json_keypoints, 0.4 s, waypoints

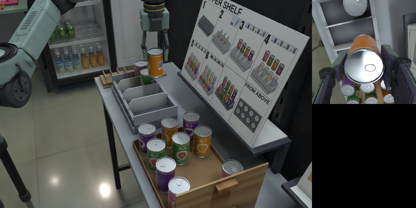R 691 16 240, 0 -1 -100, 98 -21 0, 51. Base. Camera 385 -776 655, 29 75 -59, 93 -37 -1
{"arm": {"points": [690.2, 16.2, 360.3, 655.7, 23.2, 240.2, 725.4, 8.1, 240.5]}, "base": [0.0, 0.0, 0.000]}

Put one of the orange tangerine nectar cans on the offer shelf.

{"arm": {"points": [692.3, 33.2, 263.3, 660.7, 32.2, 143.5, 722.4, 33.4, 143.2]}, "base": [0.1, 0.0, 0.000]}
